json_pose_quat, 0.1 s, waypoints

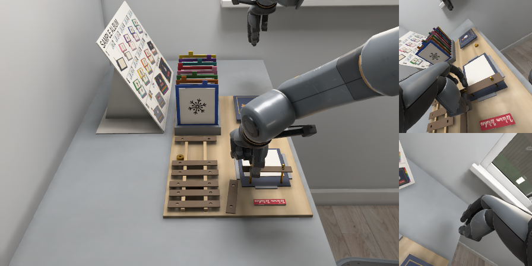R 522 -392 180, 1 -5 -100, 10 -99 5, 9, tips 17 34 123, 25 59 125, 6 60 124, -13 40 67. L 524 105 51, 1 0 -100, -30 96 0, 6, tips 17 -30 108, 25 -60 110, 6 -45 64, -14 -43 57. Base. Camera 551 816 582, 10 -84 -53, -99 -11 -1
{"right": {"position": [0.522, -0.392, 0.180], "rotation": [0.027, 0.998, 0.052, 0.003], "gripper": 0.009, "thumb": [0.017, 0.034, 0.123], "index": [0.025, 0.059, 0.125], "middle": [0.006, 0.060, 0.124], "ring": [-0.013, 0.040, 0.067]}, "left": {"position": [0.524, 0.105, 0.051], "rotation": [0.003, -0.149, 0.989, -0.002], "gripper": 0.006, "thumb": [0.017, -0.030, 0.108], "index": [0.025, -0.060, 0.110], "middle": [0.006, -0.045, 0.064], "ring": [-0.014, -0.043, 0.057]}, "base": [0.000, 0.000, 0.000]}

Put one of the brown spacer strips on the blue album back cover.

{"right": {"position": [0.521, -0.391, 0.180], "rotation": [0.023, 0.998, 0.054, 0.002], "index": [0.025, 0.060, 0.125], "ring": [-0.013, 0.040, 0.066]}, "left": {"position": [0.524, 0.106, 0.051], "rotation": [0.005, -0.150, 0.989, -0.003], "gripper": 0.009, "thumb": [0.017, -0.027, 0.108], "index": [0.025, -0.061, 0.110], "ring": [-0.013, -0.043, 0.057]}}
